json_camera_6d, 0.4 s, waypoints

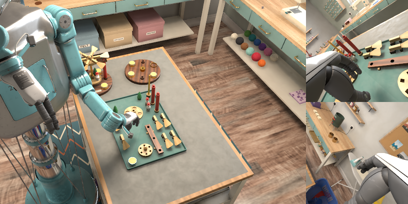R -292 33 766, -4 69 73, 71 54 -46, 96, tips 15 -12 123, 21 106 124, 4 106 125. L -100 128 1408, 5 60 80, -44 73 -52, 44, tips 16 -18 124, 24 -77 126, 6 -77 125. Base. Camera 1208, 4 -68 -73
{"right": {"position": [-0.292, 0.033, 0.766], "rotation": [0.708, -0.493, 0.506, 0.705, 0.536, -0.464], "gripper": 0.096, "thumb": [0.015, -0.012, 0.123], "index": [0.021, 0.106, 0.124], "middle": [0.004, 0.106, 0.125]}, "left": {"position": [-0.100, 0.128, 1.408], "rotation": [0.894, 0.329, -0.303, -0.445, 0.730, -0.519], "gripper": 0.044, "thumb": [0.016, -0.018, 0.124], "index": [0.024, -0.077, 0.126], "middle": [0.006, -0.077, 0.125]}, "base": [0.000, 0.000, 0.000]}

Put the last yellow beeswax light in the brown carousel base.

{"right": {"position": [-0.292, 0.033, 0.766], "rotation": [0.708, -0.493, 0.506, 0.705, 0.536, -0.464], "gripper": 0.096, "thumb": [0.015, -0.012, 0.123], "index": [0.021, 0.106, 0.124], "middle": [0.004, 0.106, 0.125]}, "left": {"position": [-0.093, 0.236, 1.325], "rotation": [0.826, 0.435, -0.358, -0.561, 0.584, -0.586], "gripper": 0.044, "thumb": [0.016, -0.018, 0.124], "index": [0.024, -0.076, 0.125], "middle": [0.006, -0.077, 0.125]}, "base": [0.000, 0.000, 0.000]}
